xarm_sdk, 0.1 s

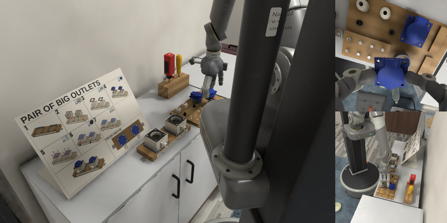R 589 52 109, 1 0 -100, 87 -50 1, 49, tips 0 -37 160, 30 106 171, 0 35 163, -30 103 172. Base. Camera -335 336 674, 81 -8 -58, -10 -99 -1
arm.set_servo_cartesian([589.0, 51.8, 109.3, 179.4, -0.1, 60.3])
arm.set_gripper_position(271)
arm.move_thumb(0.0, -37.3, 160.4)
arm.move_index(30.3, 105.6, 170.8)
arm.move_middle(0.0, 34.6, 163.0)
arm.move_ring(-30.3, 103.4, 171.7)
base.move(0.0, 0.0, 0.0)

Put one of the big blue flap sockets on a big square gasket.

arm.set_servo_cartesian([559.8, 83.6, 126.3, 179.9, 0.2, 83.6])
arm.set_gripper_position(187)
arm.move_thumb(0.0, -32.9, 158.5)
arm.move_index(30.3, 97.9, 174.9)
arm.move_middle(0.0, 27.5, 160.0)
arm.move_ring(-30.3, 96.6, 175.2)
base.move(0.2, 0.0, 0.0)
